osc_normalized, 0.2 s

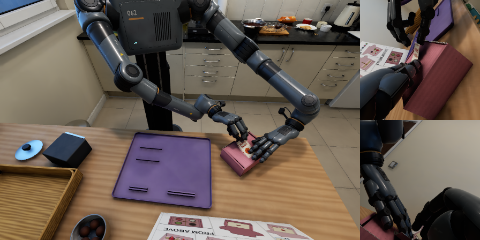R 562 256 949, 74 24 -63, 60 20 77, 12, tips 17 33 124, 25 62 125, 6 61 125, -13 40 66. L 630 366 887, 30 -16 -94, -12 97 -21, 28, tips 58 -103 74, 33 -143 96, 6 -152 102, -22 -144 97. Camera 884 -88 1481, -66 18 -73, 27 96 -1

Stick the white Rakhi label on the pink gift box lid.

[0.000, 0.000, 0.000, 0.000, 0.000, 0.000, 0.75, 0.000, 0.000, 0.000, 0.000, 0.000, 0.000, 0.000, 0.000, 0.000, 0.000, 0.000, 0.000, 0.000, 0.000, 0.000, 0.000, 0.000, 0.000, 0.72, 0.000, 0.000, 0.000, 0.000, 0.000, 0.000, 0.000, 0.000, -0.007, 0.000, 0.000, 0.000]
